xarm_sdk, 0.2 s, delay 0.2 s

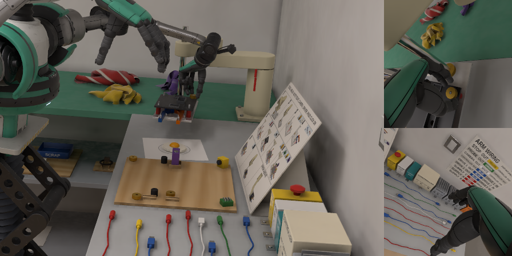R 393 -472 456, 0 0 -100, 100 0 0, 96, tips 15 -12 123, 21 106 124, 4 106 125, -13 107 122, -28 104 102. L 470 558 137, 1 0 -100, 62 -78 1, 33, tips 15 -23 125, 24 -70 125, 6 -71 125, -10 -40 66, -22 -39 59. Base. Camera 566 -1638 713, -4 95 -31, 99 7 8
right.set_servo_cartesian([393.4, -472.4, 455.7, 179.8, 0.0, 90.0])
right.set_gripper_position(850)
right.move_thumb(15.0, -12.0, 123.1)
right.move_index(21.1, 105.7, 124.2)
right.move_middle(4.0, 106.2, 125.3)
right.move_ring(-12.5, 106.7, 121.6)
right.move_little(-28.2, 104.4, 102.2)
left.set_servo_cartesian([470.3, 558.2, 136.9, 179.5, -0.3, 38.4])
left.set_gripper_position(292)
left.move_thumb(14.6, -22.5, 124.6)
left.move_index(23.7, -70.4, 125.4)
left.move_middle(6.0, -70.6, 125.4)
left.move_ring(-9.5, -40.1, 65.6)
left.move_little(-21.5, -39.0, 59.4)
base.move(0.0, 0.0, 0.0)

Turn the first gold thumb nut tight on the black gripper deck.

right.set_servo_cartesian([393.3, -472.1, 455.7, 179.8, 0.0, 90.0])
right.move_thumb(14.9, -11.9, 123.1)
right.move_index(21.1, 105.6, 124.3)
right.move_middle(3.9, 106.2, 125.3)
right.move_ring(-12.6, 106.7, 121.6)
left.set_servo_cartesian([470.0, 558.8, 137.2, 179.4, -0.2, 75.7])
left.set_gripper_position(290)
left.move_thumb(14.8, -22.2, 124.5)
left.move_index(23.9, -70.9, 126.0)
left.move_middle(6.0, -70.8, 125.5)
left.move_ring(-9.6, -40.3, 65.8)
left.move_little(-21.4, -39.2, 58.8)
base.move(-0.2, 0.1, 0.0)
